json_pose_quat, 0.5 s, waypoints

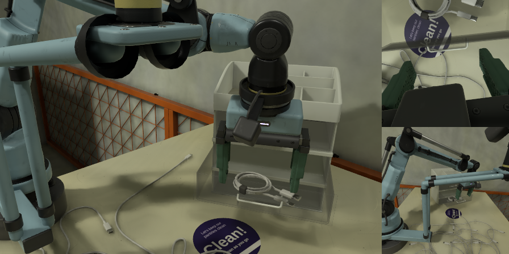R 245 -370 899, 14 10 -99, 55 -83 -1, 94. Camera -121 -620 1151, 63 69 -37, 74 -67 0
{"arm": {"position": [0.245, -0.370, 0.899], "rotation": [0.027, -0.954, -0.289, -0.081], "gripper": 0.094}}

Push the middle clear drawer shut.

{"arm": {"position": [0.239, -0.378, 0.869], "rotation": [0.022, -0.959, -0.274, -0.074]}}
